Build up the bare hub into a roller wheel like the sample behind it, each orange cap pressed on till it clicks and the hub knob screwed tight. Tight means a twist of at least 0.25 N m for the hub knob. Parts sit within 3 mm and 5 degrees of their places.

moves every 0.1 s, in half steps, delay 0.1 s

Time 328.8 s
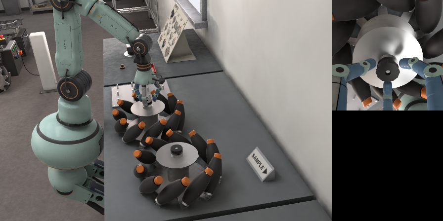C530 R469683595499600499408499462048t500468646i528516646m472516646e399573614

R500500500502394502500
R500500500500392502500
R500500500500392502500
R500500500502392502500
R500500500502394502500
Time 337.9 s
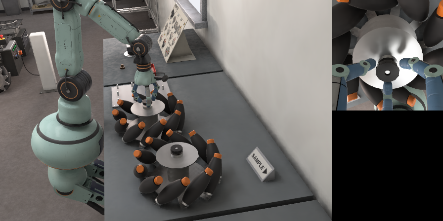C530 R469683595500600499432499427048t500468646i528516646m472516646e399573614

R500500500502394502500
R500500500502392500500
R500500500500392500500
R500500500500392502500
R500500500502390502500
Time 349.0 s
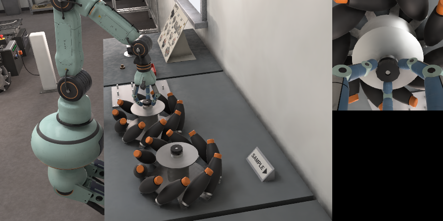C530 R469684595500600499416500554041t500472647i525514646m475514646e400573614

Rt500503499i497498499m503498499
Rt500509497i489494496m511494495
R498500500500508500500t500511495i486492494m514492493
R498500500498546500500t500510496i488493495m512493495
R500498500498586500500i489494496m510494496
R500498500500602500500t500510496i488494495m512493495
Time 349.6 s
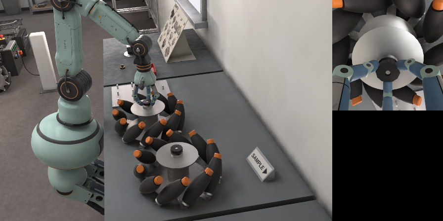C530 R469684595500600499420500561035t500474646i522512646m478513646e399573614

R498498500500606498500t500511496i486493494m513492494
R498498500498610498500t500512495i485492493m514491493
R500498500498608500500m514492493
R500498500500606500500i486492494
R500498500500606500500
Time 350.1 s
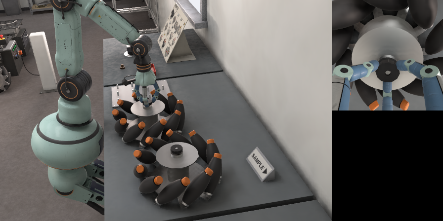C530 R469684595500600499507501600034t500474646i522512646m478512646e400573614

R500498500498608500500
R500498500498608500500
R500498500498608498500
R500498500498608498500
R500498502500608500500
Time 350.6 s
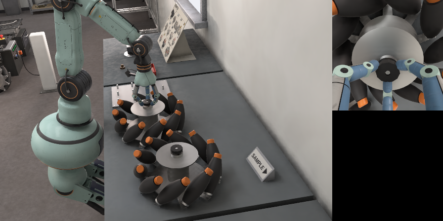C530 R469684595499600499593501537034t500474646i522512646m479512645e400573614

R500498502500608500500
R500498500498610500500
R500498500498608500500
R500498500498610498500
R500498500498606498500
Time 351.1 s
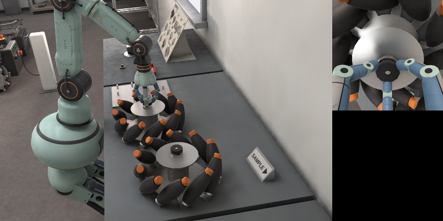C530 R469684595499600500579500439034t500474646i522512646m478512645e400573614

R500498502498606500500m514493494
R500500500500608500500
R500498500500608500500t500510497i489494495m511494496
R502498500498608500500t500508497i491496496m508495497
R502500500498608500500t500509497i487496495m508492496
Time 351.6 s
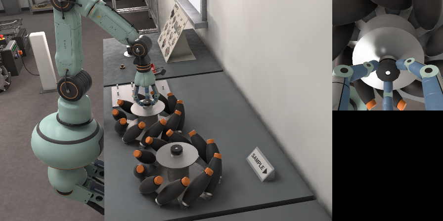C530 R469684595500600500489500401035t500474646i523511646m480514646e400573614

R498500500498608500500t500509496i485500495m508487494
R498500500498608500500i484503495m508483494
R498500500498604498500i483506496m506482495
R498500500498580498500i482509496m504480495
R500500500500470502500i482511496m503477495
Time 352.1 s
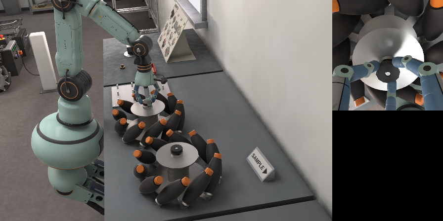C530 R469684595500600499410500456035t500475645i525504645m483520645e400573614

Rt500511496i488503496
Ri492498497
Ri495494497
R501500504
R501500504500504500500t500514495i492493496m509479492
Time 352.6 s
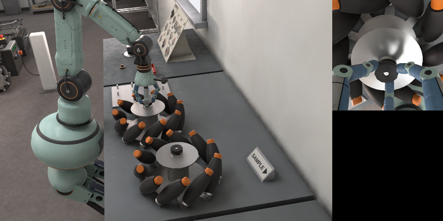C530 R469684595499600499417499444034t500474646i517515645m479516646e400573614

R501500504500514498500i492493496m509478492
R501500504500522498500t500515494
R503500504500524500500t500514495i492494496
R503500504500524500500
R503500504500526500500
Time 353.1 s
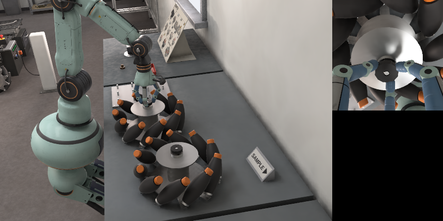C530 R469684595499600499409499458034t500473646i520513645m482518646e400573614

R503500504500522500500t500514495i490496496m506478493
R505500503500514500500
Ri490499496m505477493
hold
Rt500513495i491499497m504477494
R500500502500500500500
hold
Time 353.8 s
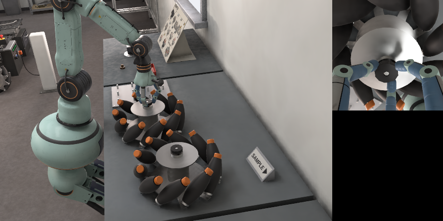C530 R469684595499600499405499469034t500473646i520511645m483519646e400573614

hold
hold
R500500500500500500500
Rt500513495i490500497m504478494
hold
hold
R500500500500500500500
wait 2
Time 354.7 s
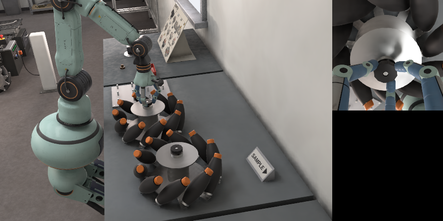C530 R468684594499600499405499468034t500473646i519511645m482518646e400573614

hold
Rt500512495i493500498m507483494
Rt500506498i497500499m503492498
Rt500499500i501500500m499500500
Rt500498500i502501500m497501500
Rt500496500i504502500m496501500
Rm496501500
Ri502502500
Ri503502500m497500500
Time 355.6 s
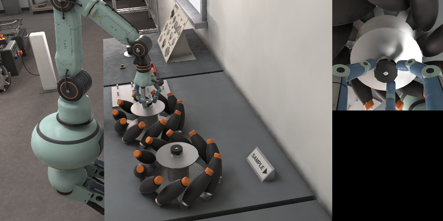C530 R468684595499600499405499468043t500468646i523514645m478521646e400573614

Ri504502501m496498500
R502500502502474500500m496497500
R503500505502438500500i503501501m496497500
R503500505502416500500i502501501m498498501
R502500502502410500500
R500500500500410502500
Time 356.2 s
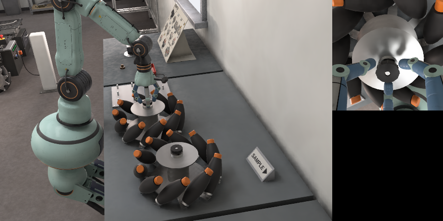C530 R469684595500600500425499434048t500468646i527516646m473517646e400573614

R500500500500408502500m500499500
R500500500502408500500
R500500500502410500500
R500500500502408502500
R500500500502410502500
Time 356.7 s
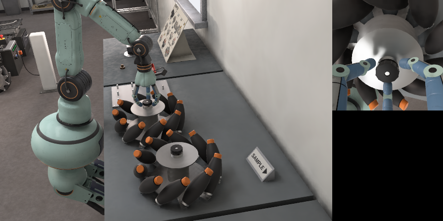C530 R469684595499600499503499400048t500468646i528516646m472516647e400573614

R500500500502410500500
R500500500500410500500
R500500500500436502500
hold
R500500500500494500500
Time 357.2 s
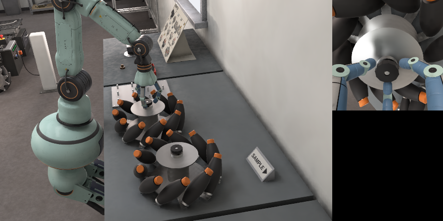C530 R469684595499600499572500431048t500468646i528516646m472516647e400573614

hold
R500500500t500502500i498499500m502499500
Rt500505500i496498500m504497500
Rm504497500
Rt500505500i496498500m504497500
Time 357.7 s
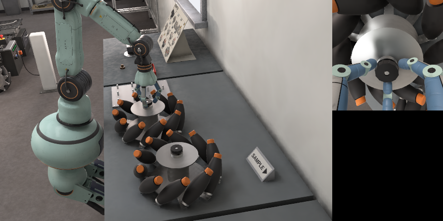C530 R469684595499600499574500433043t500471646i525515646m474515647e400573614

Rt500503499i496498499m505498499
Rt500509497i488493495m512493495
R500500500500502500500t500514494i482489491m518489491
R500500500500534500500i484490493m517490492
R500500500498576500500i486491494m515491493
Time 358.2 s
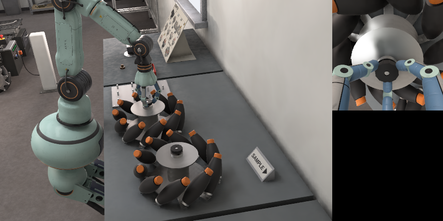C530 R469684595499600499572500430034t500474646i521512645m478513646e401573614

R500500500498600498500t500511496i486494494m513489493
R502500500498604498500i484498494m509485494
R502500500498608498500i484501495m504480495
R496498501498610500500i488504497m502476495
R495498503498608500500t500510496i490507498m501475495
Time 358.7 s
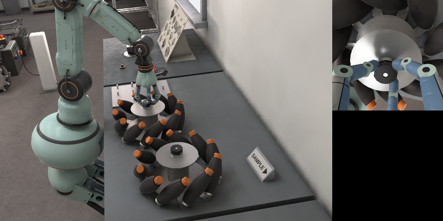C530 R470684595499600499485499401033t500474646i521505644m484521646e401573614

R496500501496606499500i486511497m504479494
R498502502498586500500i490504497m503479494
R497500507498560500500i493501498m501478495
R499498506498542500500i499496499
R503500504498538500500t500512495i496494498
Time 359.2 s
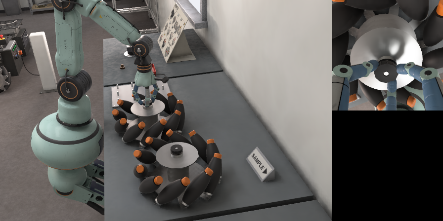C530 R469684595498600498421498438034t500473646i518516645m482516645e401573614

R504500501500538500500t500513495i490492496m506481494
R504500501500538498500t500515494i487493494m507479492
R504500501498558498500i485494494m507478492
R500500498500488502500i483493493m511485493
R498500498502458502500t500513495i481494492m514491494
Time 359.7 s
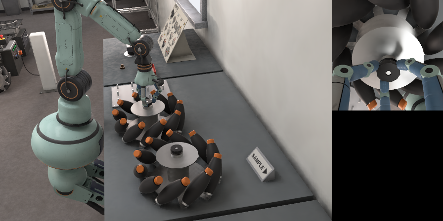C530 R469684596498600498405498470035t500475646i523512646m476506645e401573614

Ri484492493m517495494
Ri486490493m519498494
hold
R498502498500504500500t500512496i488490494m517500495
R498502498500512500500
R498500498500520500500t500510496i489490494m517502495
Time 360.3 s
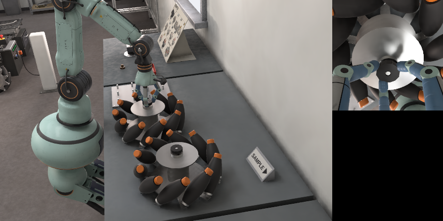C530 R469684595498600499410498456034t500475646i520514646m475505645e401573614

R498502498498524500500i489490495m516502495
R498502498498526500500t500510496i489491495m515502496
R498502498500524500500i488493495
R497502496500520500500i486494494
hold
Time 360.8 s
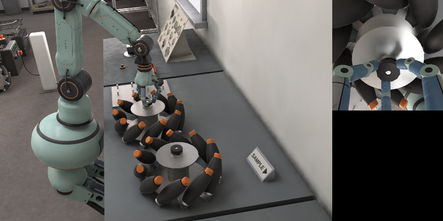C530 R469684596498600499403498476035t500475646i524511646m477509646e401573614

R498502498
Ri485496495m515498495
hold
R500500500
Ri484497494
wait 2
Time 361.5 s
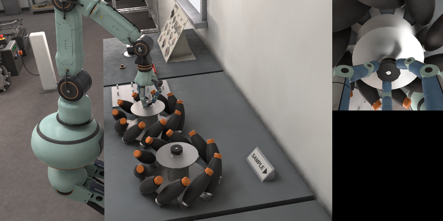C530 R469684596498600499402498481034t500476645i524511646m477511646e401573614

R500500500
Ri483497494m515497494
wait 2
Rt500506497i487496495m513496495
Rt500502499i495499498m505499498
Rt500499500i501500500m499500500
Rt500497500i502502500m498502500
Rt500495500i504503500m496503500
Rm497502500
Ri502501500m497502500
Rt500498500i500501500
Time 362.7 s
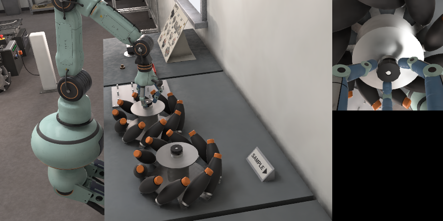C530 R469684596498600499402498481044t500471645i528514646m473514646e401573614

R500500500500496500500t500498501i500502500m499501500
R498500498500466500500t500498501
R496502499502430502500t500498501
R498502498502412502500m500501500
R500500500502408500500
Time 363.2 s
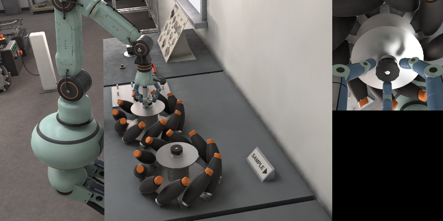C530 R469684595497600499415497448048t500468646i528516646m472515646e401573614

R500500500504408499500
R500500500504410501500
R500500500502410502500
R500500500502408502500
R500500500502410500500
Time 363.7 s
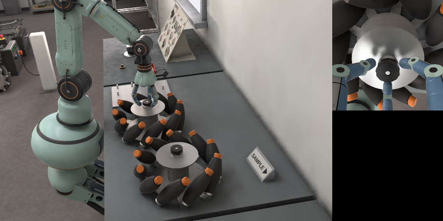C530 R469684595498600499486498401048t500468647i528516646m472516646e401573614

R500500500502410500500
R500500500502410502500
R500500500502414502500
R500500500502444502500
R500500500502480500500
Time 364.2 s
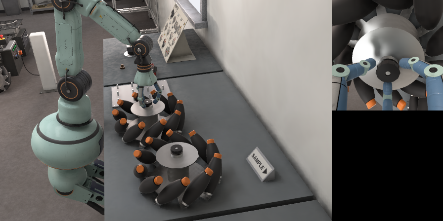C530 R469684595498600498559500419048t500468647i528516646m472516646e400573614

hold
hold
Rt500505500i497498500m503498500
hold
Rt500505500i497498500m504498500
Rt500504500i497498500m504498500
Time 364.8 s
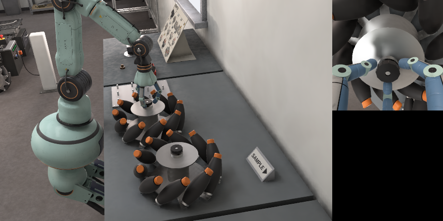C530 R469684595498600499566500425045t500470647i527515646m473515646e400573614

Ri497498500
Rt500502499i498499499
Rt500507497i491495497m509494496
Rt500512495i485492494m515491493
R500500500500504500500i486492494
R500498500498538500500t500509497i490494496m511493495
R500498500498580500500t500508497i491495496m510494496
R500500500498600500500t500509497i488497496m509491496
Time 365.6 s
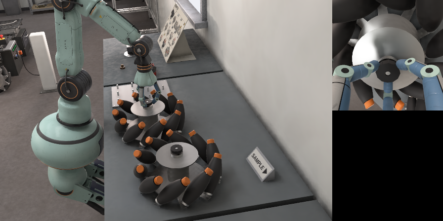C530 R469684595498600499556500417035t500475646i524511646m479515646e400573614

R502500500498602498500t500510496i485499495m509490495
R502500498496602499500t500511496i482500494m509489495
R500500498496602501500t500510496i484502495m508486495
R498500498498602498500t500509496i483507496m505483495
R498500498498600498500t500509496i484509496m502479495
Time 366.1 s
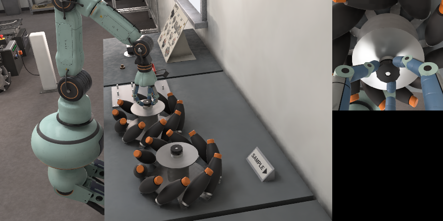C530 R469684596498600499474498403035t500476646i525504645m482519645e401573614

R496500503498576500500t500511496i490503497
R496500503498550500500t500512496i487501496m505482495
R500500500498538500500t500513495i489492495m509486494
R502500498500534500500i488490494m512491494
R500500498500534500500m511499496
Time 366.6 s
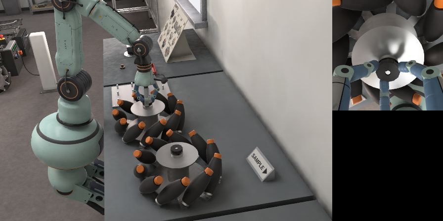C530 R469684596498600499416498446034t500475646i521516645m477505644e401573614

R500500498498538498500t500511496i488492495m510500497
R501500496498560498500
R499502496498582500500
R497502496498564500500
R498502500500524500500i485502496m508489496
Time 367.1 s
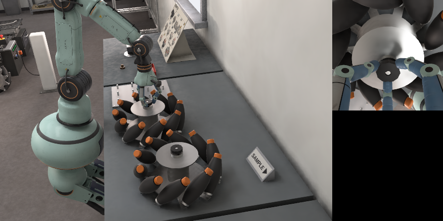C530 R469684595498600499400498493034t500475646i524508645m479514645e400573614

R498502500t500510496i486505496m507487496
Rt500509496i485507496m506486496
Rt500507497i489503497m506491497
Rt500503499i496501499m502496499
Rt500499500i501500500m499500500
Rt500497500i502501500m497501500
Rt500495500i504503500m496502500
hold
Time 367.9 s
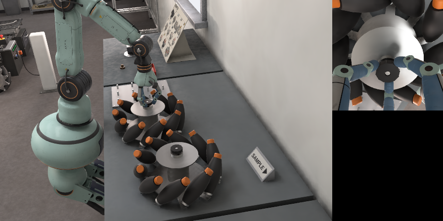C530 R469684595498600500400498503038t500473646i526506645m478516646e400573614

Rm499501500
Rt500498500i500504501m498500500
R500500500500496500500t500498500i499505501m498499501
R500500500500464500500i499505501m497499501
R500500500500428500500i500504501
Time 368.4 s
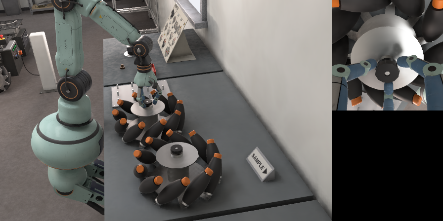C530 R469684595498600499400498503046t500469646i529512646m474517646e400573614

R500500500502414500500
R500498500502410502500
R500498500502410502500i500501500
R500500500502408500500
R500502500502410500500
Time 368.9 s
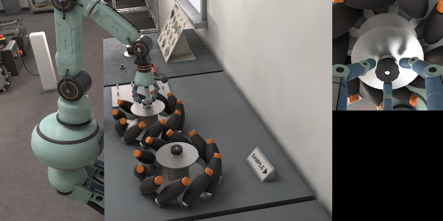C530 R469684595498600499427498431048t500468646i528516647m473516647e400573614

R500500500502408500500
R500500500502408500500
R500500500502410502500
R500500500502408502500
R500500500502412500500
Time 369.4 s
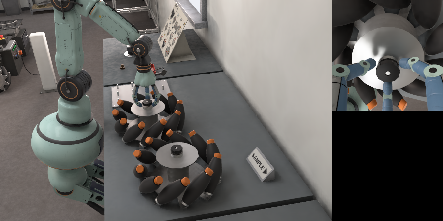C530 R469684595499600499506499400048t500468646i528516647m473516647e400573614

R500500500502444500500
R500500500502480500500
R500500500500496500500
hold
R500500500
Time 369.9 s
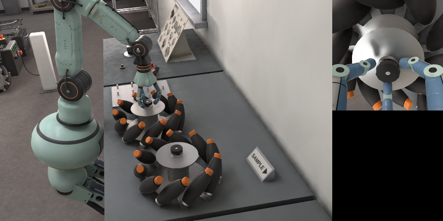C530 R469684595499600499547500412048t500468646i528516647m473516647e400573614

Rt500504500i496498500m504498500
Rm504497500
Rt500504500i496498500m504497500
Rt500504500i496498500m504498500
Rt500504499i494496498m506497498
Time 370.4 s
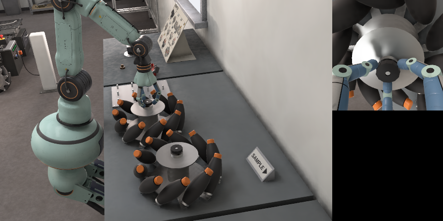C530 R469684595499600499547500412039t500472646i524514647m476514647e400573614

Rt500511496i485491493m515491493
R500500500500504500500t500513495i483490492m517490492
R500500500500536500500t500510496i487493494m513492494
R500498500500572500500t500509497m512493495
R502498500498588500500t500510496i485495494m511491494
R500500500498592500500t500511496i482498494m511488494
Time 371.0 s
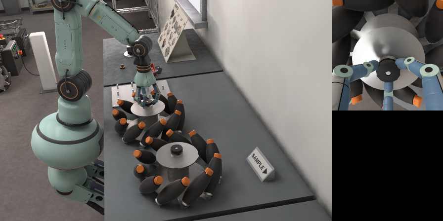C530 R468685595499600499530500405035t500474646i524510646m480514646e400573614

R498500500498592498500i481502494m510484493
R498498500498590498500t500509496i482507495m506480494
R498498498498570500500i482512496m503477494
R498500500500482500500t500508497i484513497m502476495
Ri489506498
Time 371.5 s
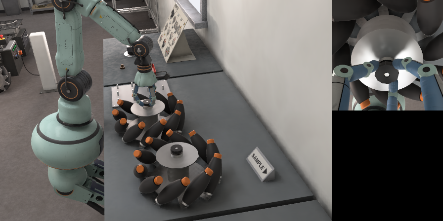C530 R469684595499600499446499416033t500474646i520509645m485521645e401573614

R495500507i492501498
Ri495498498
hold
R493502508500502502500
R493502508502510502500
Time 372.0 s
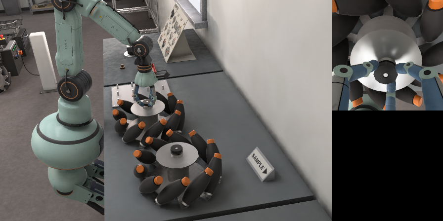C530 R470684595500600499463499407034t500474646i516514645m481519646e400573614

R493500508502518500500i495497498
R495500507500524500500t500511496i495497498m505478494
R495502507500526500500
R495502507500524500500
R497500507500522502500i493501498
